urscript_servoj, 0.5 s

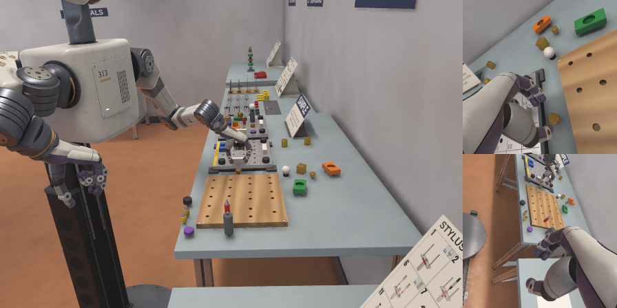R joints 62 113 -65 125 133 -67 -71, 295 -381 255, 0 0 -100, 26 97 0, 39, tips 15 20 124, 24 74 126, 6 74 125, -10 40 66, -22 39 59. L joints -5 41 -19 133 3 -94 65, 407 290 50, 0 0 -100, -85 -52 0, 39, tips 15 -20 124, 23 -73 126, 6 -73 125, -10 -40 66, -21 -39 60. Torso joints 790. Base. Camera 792 -872 589, -31 87 -39, 95 31 -5
servoj([1.0784, 1.9792, -1.1327, 2.1888, 2.3289, -1.1750, -1.2325]) # right
rq_move(150) # right
set_thumb([0.015, 0.020, 0.124]) # right
set_index([0.024, 0.074, 0.126]) # right
set_middle([0.006, 0.074, 0.125]) # right
set_ring([-0.010, 0.040, 0.066]) # right
set_little([-0.022, 0.039, 0.059]) # right
servoj([-0.0798, 0.7072, -0.3240, 2.3237, 0.0549, -1.6430, 1.1366]) # left
rq_move(152) # left
set_thumb([0.015, -0.020, 0.124]) # left
set_index([0.023, -0.073, 0.126]) # left
set_middle([0.006, -0.073, 0.125]) # left
set_ring([-0.010, -0.040, 0.066]) # left
set_little([-0.021, -0.039, 0.060]) # left
set_torso([0.790])
set_base([0.000, 0.000, 0.0000])

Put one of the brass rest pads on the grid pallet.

set_thumb([0.015, 0.019, 0.124]) # right
set_index([0.023, 0.074, 0.126]) # right
set_middle([0.007, 0.074, 0.125]) # right
set_little([-0.021, 0.040, 0.059]) # right
servoj([-0.1063, 0.6971, -0.3376, 2.2894, 0.0260, -1.5971, 1.1480]) # left
rq_move(158) # left
set_thumb([0.015, -0.022, 0.124]) # left
set_index([0.023, -0.071, 0.126]) # left
set_middle([0.006, -0.071, 0.125]) # left
